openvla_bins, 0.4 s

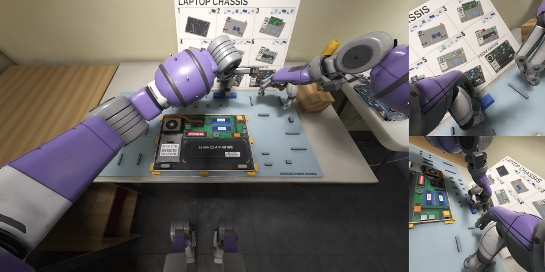R 240 -127 479, 0 50 87, -70 -61 36, 75, tips 15 1 124, 23 91 126, 6 91 126, -10 40 66. L 97 -179 551, 8 52 85, -18 85 -50, 4, tips 17 -33 106, 18 -61 108, 7 -44 74, -10 -40 66. Base. Head 0 60. Camera 421, 0 -50 -87

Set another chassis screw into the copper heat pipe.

128 128 128 128 128 128 200 128 128 128 128 128 128 128 128 128 128 128 128 128 129 129 128 128 128 12 128 128 128 128 128 128 128 128 128 128 128 128 128 128 128 128 128
